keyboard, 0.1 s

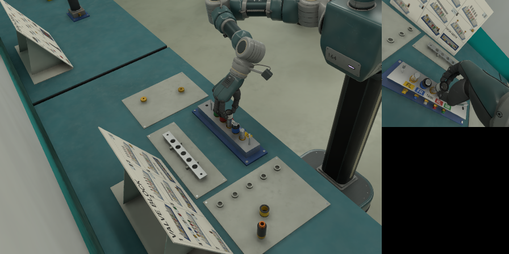R 41 825 867, 0 100 1, -84 0 -55, 20, tips 16 28 124, 24 63 125, 6 62 125, -10 43 56, -22 42 51. Base. Camera 1733, -8 71 70, 99 11 0

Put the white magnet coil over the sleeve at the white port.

> f3 x15
